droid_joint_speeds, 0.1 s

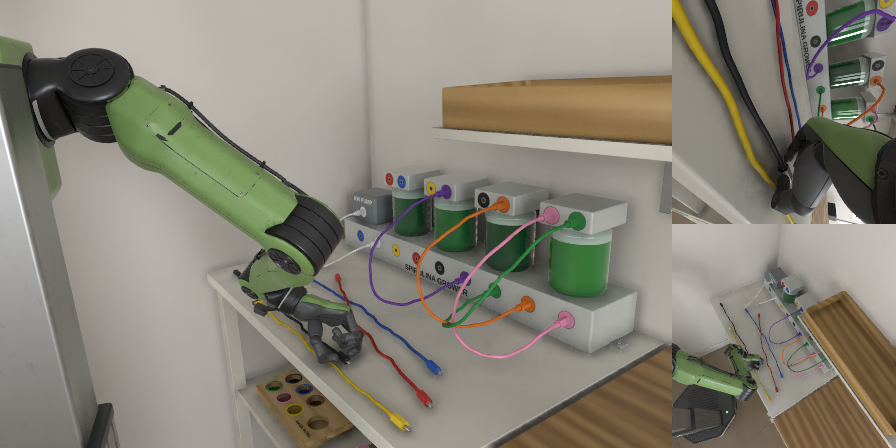R joints -40 46 108 -104 80, 89 -499 1, -66 -16 -73, 24 -97 0, 10, tips 16 28 106, 18 63 108, 7 43 74, -10 40 66. Torso joints 817. Base. Camera -715 -301 508, 93 -23 -28, -25 -97 -6

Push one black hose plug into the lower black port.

[0.00, 0.00, 0.00, 0.00, 0.00, 0.89, 0.000, 0.000, 0.000, 0.000, 0.000, 0.000, 0.000, 0.000, 0.000, 0.000, 0.000, 0.000, 0.000, 0.000, 0.000, 0.00]
